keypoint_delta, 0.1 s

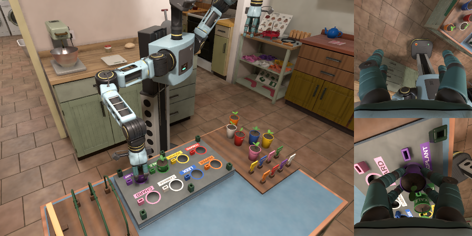R -144 678 598, 0 100 0, -31 0 95, 28, tips 19 -22 130, 19 22 131, -19 24 131, -19 -23 131. L 409 288 1256, 0 100 0, -46 0 -89, 112, tips 19 66 131, 19 -66 131, -19 -66 131, -19 66 131. Base. Camera 753, 0 57 82, 100 -1 0

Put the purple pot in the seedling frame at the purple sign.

R500510500495500514505500486t499507498i500488496m500486496r500512497 L500500500500500500500500500 B500500500
